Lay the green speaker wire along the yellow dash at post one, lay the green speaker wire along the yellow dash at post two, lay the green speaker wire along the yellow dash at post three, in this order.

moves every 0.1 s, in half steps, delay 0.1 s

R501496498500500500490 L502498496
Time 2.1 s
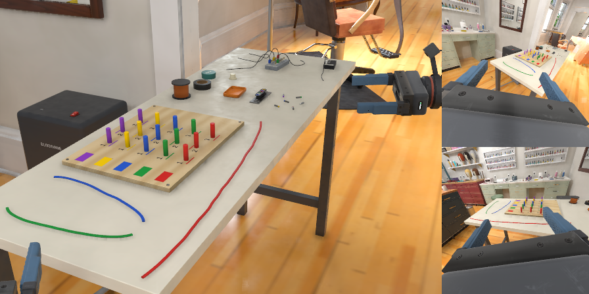C526 R567592495401507514513487598110e671668404 L433586358478507597597508521110e440601181

R492500494
R476504485499498497481 L501496498
R456508476499496493500
R437514470500496491490
R420520463500494491500
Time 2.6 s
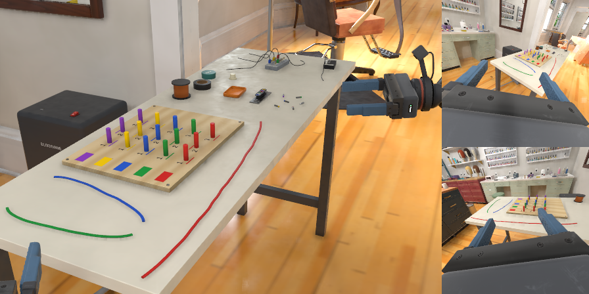C526 R560594492401510512511487599082e671667405 L433586358478507597597509521110e440601181

R412522457498494490490
R406522454497494488500
R403524453497494488490
R406524454499492488500
R405522454499492488491
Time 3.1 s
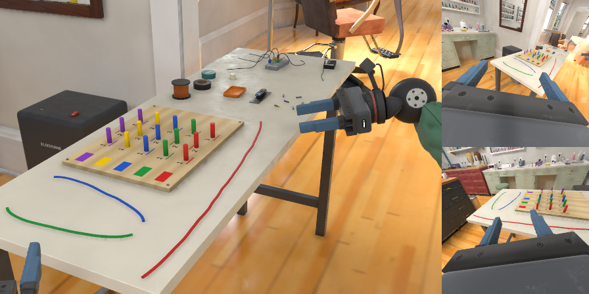C526 R535601481402521506504489599061e669664414 L433586359478507597597509521110e440601181

R403524453497494488500
R405524454497494488490
R405524454497492488500
R404524455499492488490
R407524457499494488500
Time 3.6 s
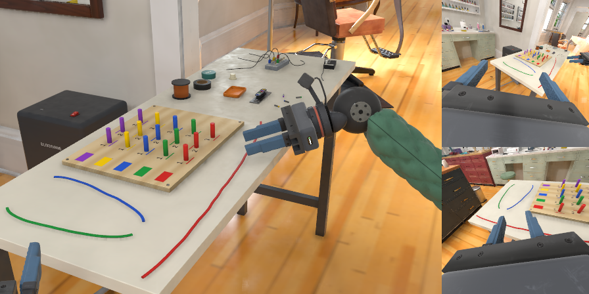C526 R508609469405532499496492600033e660660429 L433586358478507597597508521110e440601181

R404524455497494488500
R405526454497494488500
R408528455499492488500
R409534458499492488500e401514522
R409538458497494488500e379544488
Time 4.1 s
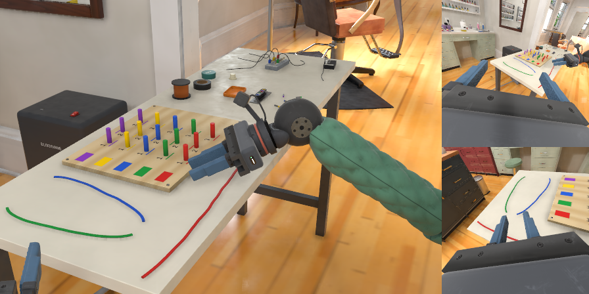C526 R482617458410542492489494599032e641657442 L433586359478507597597508521110e440601181

R411544459497494488500e364566455
R414548458499494488500e374556453
R421552461498494490500e405532471
R436552467498494490500e434514486
R453546477499496493500
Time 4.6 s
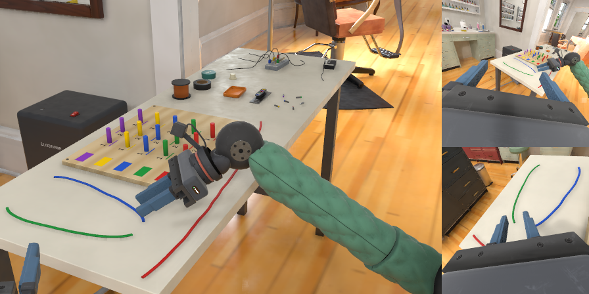C526 R458631447415551485482499598032e611669435 L433586358478507597597508521110e440601181

R468536484500498496500
R483522490
R495506498
hold
hold
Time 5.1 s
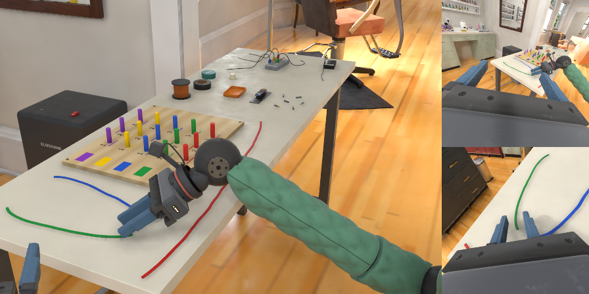C526 R451638444417554484481500598032e605671433 L433586358478507597597508521110e440601181

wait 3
R504496500
R504494500
hold
hold
R502498501
R503500499
R502502496
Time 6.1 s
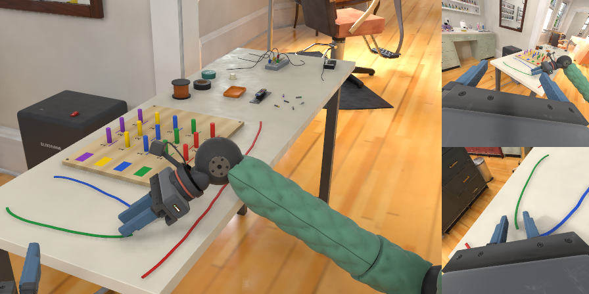C526 R452638444417554484481500598032e605671433 L433586358478507597597508521110e440601181

R501504494
R501506494
R502506496
R501504498
R501504498
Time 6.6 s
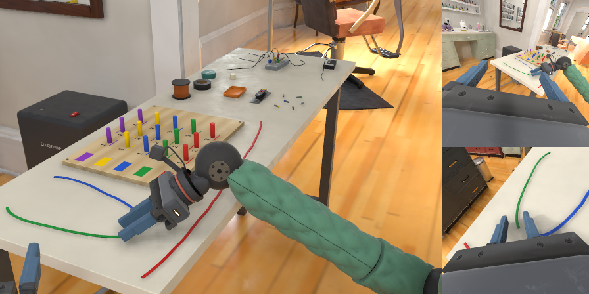C526 R452640443417554484481500598032e605672432 L433586358478507597597508521110e440601181

R503504499
R503504499
R503504499
R501504498
R503498499
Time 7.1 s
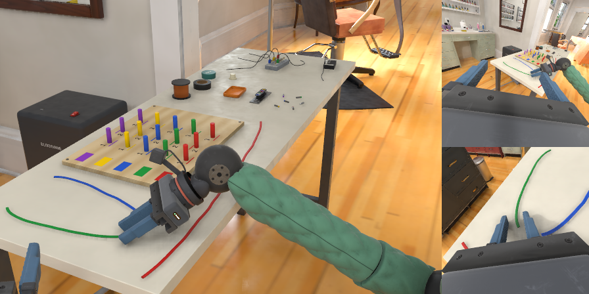C526 R452641443417553484481500598032e606673431 L433586358478507597597508521110e440601181

hold
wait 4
R500498500
R500498500500500500474
hold
hold
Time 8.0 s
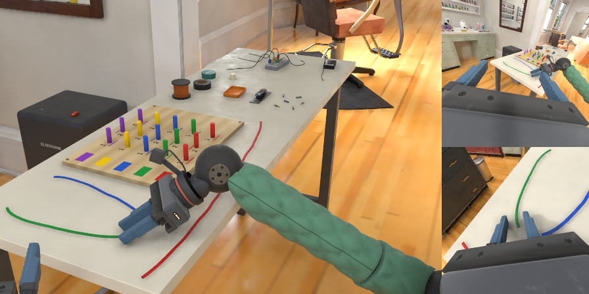C526 R452641443417553484481500598032e606673431 L433586358478507597597508521110e440601181

hold
hold
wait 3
R503474503
R504450511500498500500
R504430526501494498500
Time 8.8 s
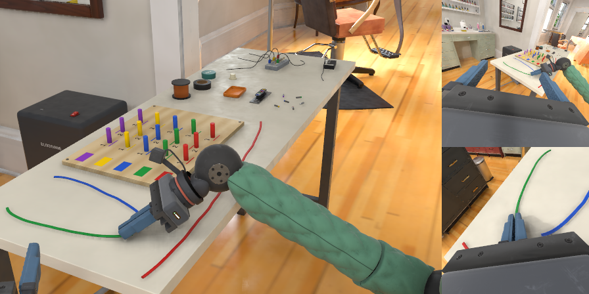C526 R452640444417553484481500598003e605672432 L433586358478507597597508521110e440601181

R505422544501488498500
R509428565501482498500
R512444582502476496500
R513458595502472496500
R514470598501470498500
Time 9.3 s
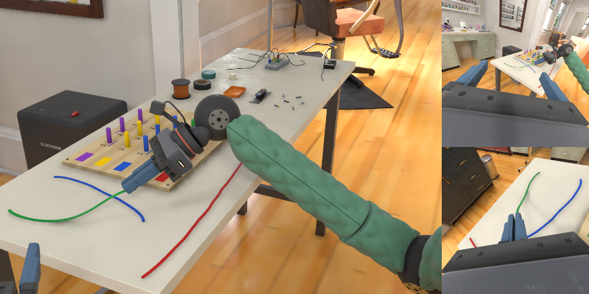C526 R453623457421556474468500595003e599660447 L433586358478507597597508521110e440601181

R512482586501474498500
R511488568501480498500
R507492538501488498500
R502496510
hold
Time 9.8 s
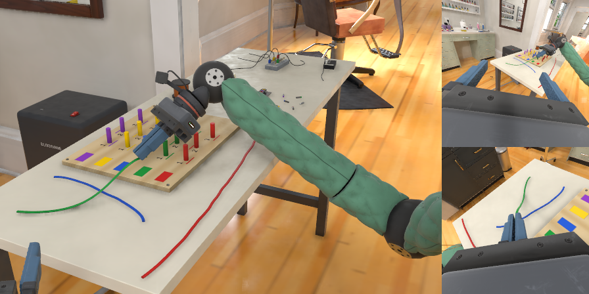C526 R456618478429557458449500586003e596649457 L433586359478507597597509521110e440601181

hold
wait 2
R500496496
R498496495
hold
hold
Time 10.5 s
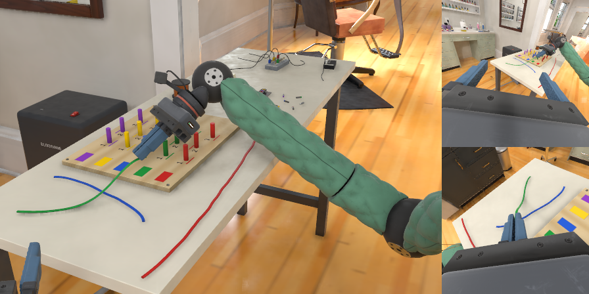C526 R455618478430557458449500586003e595649457 L433586358478507597597509521110e440601181

hold
R496498520500492500500
R488500543500484500500
R481500564500480500500
R475502576503478499500
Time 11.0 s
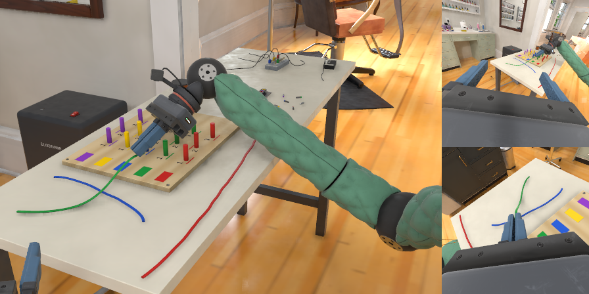C526 R453619484433557453442500582003e592646459 L433586358478507597597509521110e440601180

R474504589503478499500
R474506593503482499500
R473506600503488497500
R473508595503494497500
R481510592503498497500
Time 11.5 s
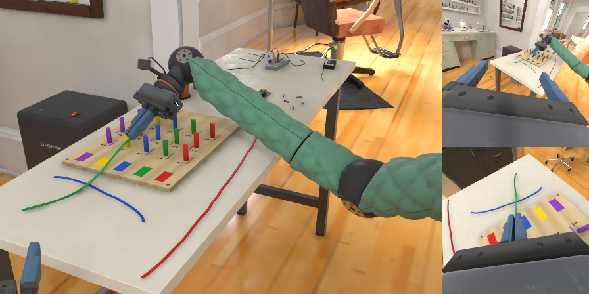C526 R446622510443559443429500571003e574631467 L433586359478507597597509521110e440601180

R491514590
R506514581503504499500
R517514571503508499500
R524510565503508499500
R520502559503510499500
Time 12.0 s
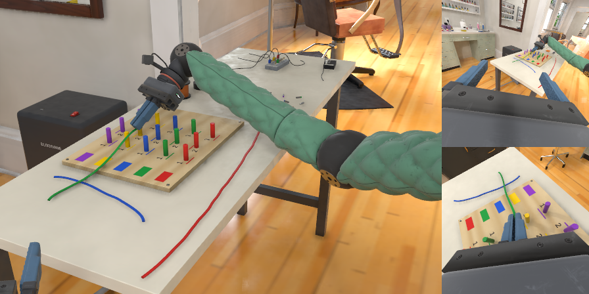C526 R446626533442560444431501572003e563617471 L433586359478507597597509521110e440601180

R504498554502514501500
R488498552502520501500
R475496552501524498500
R469494554501528498500
R473494556502532501500
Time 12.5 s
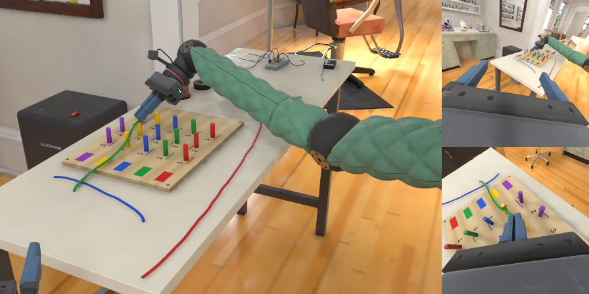C526 R444627549434560454443501582003e558608473 L433586358478507597597509521110e440601180

R482496555502532501500
R494496552502526501500
R509494543502520501500
R530494526
R546496514
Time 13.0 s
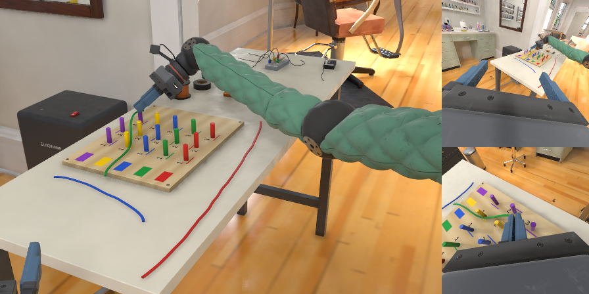C526 R443627563426560470463500593003e555602474 L433586358478507597597509521110e440601180

R553496504
R555494498
R559494495
R561496501e542512508
R556498512
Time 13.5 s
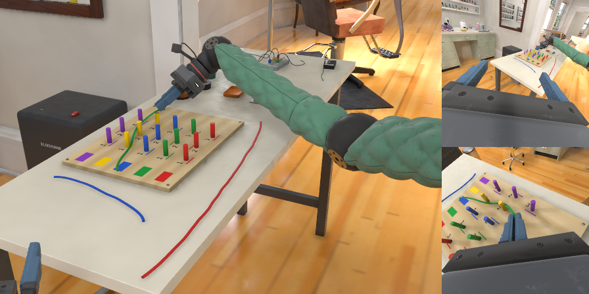C526 R457627564425560471464500593003e568609476 L433586358478507597597509521110e440601180

R550500524
R527512527
R506526527
R490532524500506500500
R484528521501512498500
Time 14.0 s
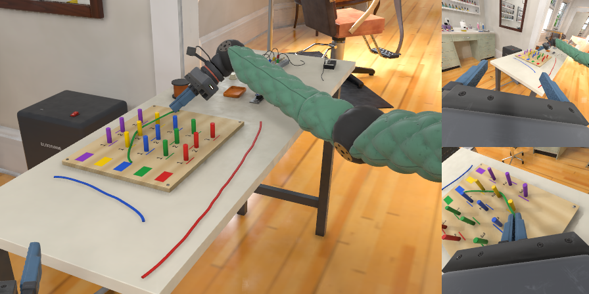C526 R464631572425560471464500593003e571607478 L433586359478507597597509521110e441601180

R481524518501516498500 L502496496
R482516512500518500500
R489512506500514500500
R495510502502510501500
R498502499
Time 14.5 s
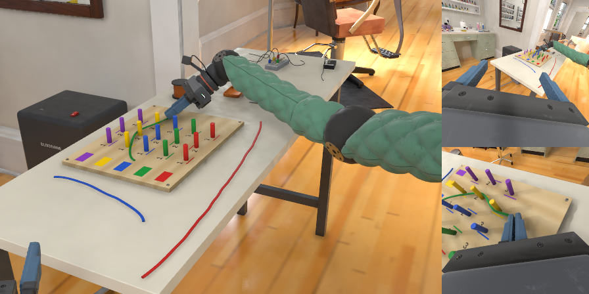C526 R460638576422560481476501597003e567606477 L433586358478507597597509521110e440600180

hold
hold
R500496496
R500496496500500500523
hold
hold
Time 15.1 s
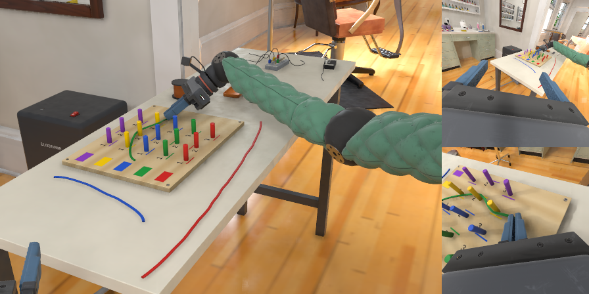C526 R460638577422560482478500597004e567607477 L433586358478507597597509521110e440600180

hold
R502494495
R507480494
R512462497500502500505
R521440496500508500500
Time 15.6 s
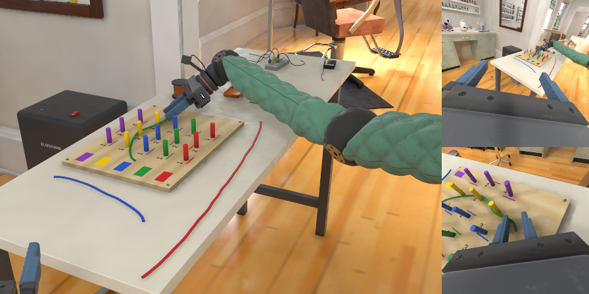C526 R460636577422560482478500597026e567607477 L433586359478507597597508521110e441600180

R527422494499516502509
R531408490501524503500
R533402484500528504504e570524505
R534406478500526504500
R531420479498522504500
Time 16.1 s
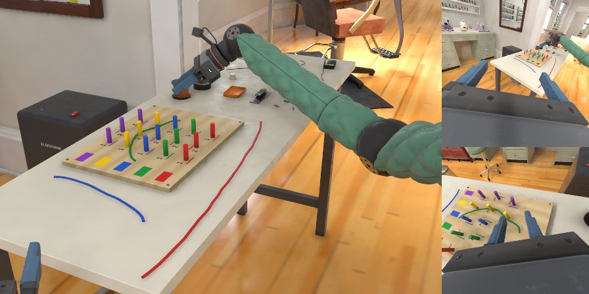C526 R468615574419559498497499600039e585614478 L433586358478507597597509521110e441600180

R522438484498518504500
R515456487498512504500
R509476491
R504488495
hold
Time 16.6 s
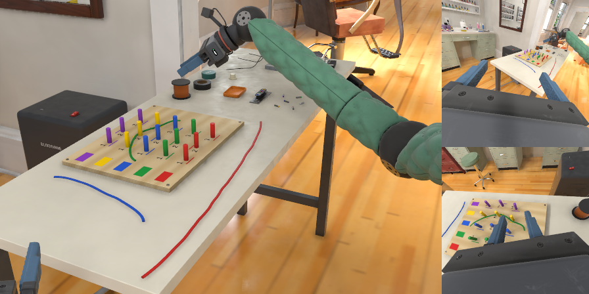C526 R472603571418557507509500600039e596615479 L433586359478507597597509521110e440600180

R501496498502500501500
hold
R502494496
hold
R502496496
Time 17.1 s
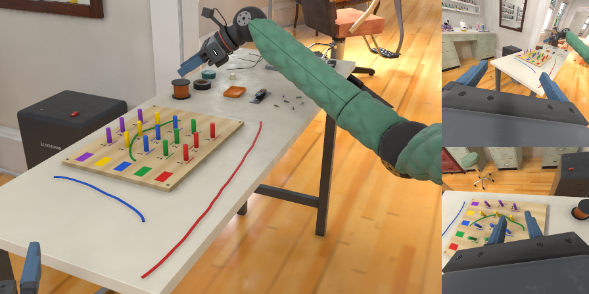C526 R472603571418557507509500600039e596616479 L433586358478507597597509521110e440600180

R502496496
hold
R502494496
hold
hold
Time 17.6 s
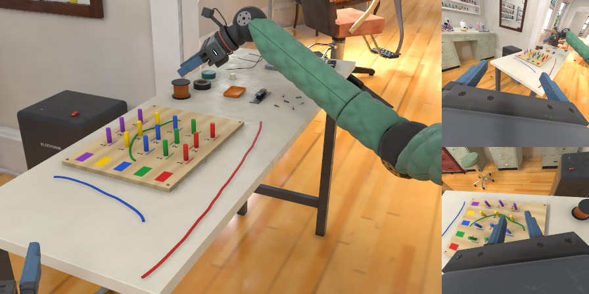C526 R472603571418557507509500600039e596616479 L433586358478507597597509521110e441600180

hold
hold
hold
hold
hold
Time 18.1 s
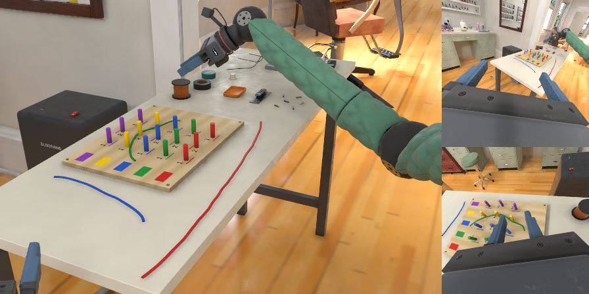C526 R472603571418557507509500600039e596616479 L433586358478507597597509521110e441600180

done
